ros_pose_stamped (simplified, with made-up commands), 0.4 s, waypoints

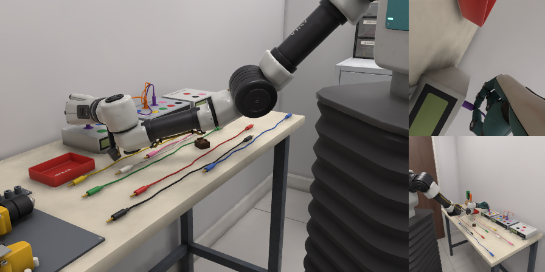R 575 -561 84, -16 -97 -21, 99 -17 1, 0, tips 16 37 106, 20 52 109, 6 45 63, -10 43 56, -22 42 51. Base. Camera 575 546 390, -27 -90 -33, -96 29 -1
pose: {position: {x: 0.5752, y: -0.5606, z: 0.0837}, orientation: {x: 0.596, y: 0.497, z: -0.478, w: 0.411}}
gripper: {position: 0.0000}
thumb: {thumb_x: 0.0162, thumb_y: 0.0370, thumb_z: 0.1065}
index: {index_x: 0.0200, index_y: 0.0521, index_z: 0.1089}
middle: {middle_x: 0.0064, middle_y: 0.0446, middle_z: 0.0634}
ring: {ring_x: -0.0098, ring_y: 0.0433, ring_z: 0.0557}
little: {little_x: -0.0220, little_y: 0.0417, little_z: 0.0509}
base: {forward: 0.0000, left: 0.0000, turn_left: 0.000}

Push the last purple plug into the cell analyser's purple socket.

pose: {position: {x: 0.5752, y: -0.5609, z: 0.0831}, orientation: {x: 0.595, y: 0.497, z: -0.481, w: 0.411}}
thumb: {thumb_x: 0.0188, thumb_y: 0.0466, thumb_z: 0.1019}
index: {index_x: 0.0209, index_y: 0.0418, index_z: 0.1020}
middle: {middle_x: 0.0064, middle_y: 0.0446, middle_z: 0.0632}
ring: {ring_x: -0.0099, ring_y: 0.0435, ring_z: 0.0555}
little: {little_x: -0.0212, little_y: 0.0415, little_z: 0.0517}
base: {forward: 0.0001, left: 0.0000, turn_left: 0.000}
